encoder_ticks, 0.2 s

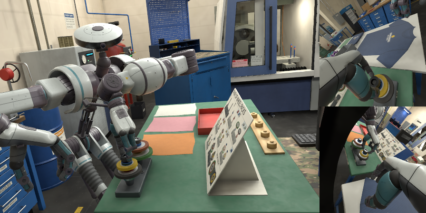R joints -11 94 54 80 127 -92 -74, 582 -656 225, 0 -1 -100, 32 95 -1, 58, tips 21 18 154, 30 97 155, 6 97 155. L joints 129 -4 -91 101 61 -82 85, 574 -356 147, -1 0 -100, -92 40 0, 24, tips 22 -26 153, 23 -84 155, 9 -56 81. Torso joints 384. Base. Camera 1184 -946 546, -57 77 -28, 82 57 -11
1918,3119,2659,2962,3491,998,1210,58,21,18,154,30,97,155,6,97,155,3516,2008,1007,3199,2741,1119,3016,24,22,-26,153,23,-84,155,9,-56,81,384,0,0,2048

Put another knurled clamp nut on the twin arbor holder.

1918,3119,2659,2962,3491,998,1210,59,22,18,154,30,97,155,6,97,155,3516,2008,1008,3199,2741,1119,3015,27,22,-23,153,23,-86,155,9,-56,84,384,0,0,2048
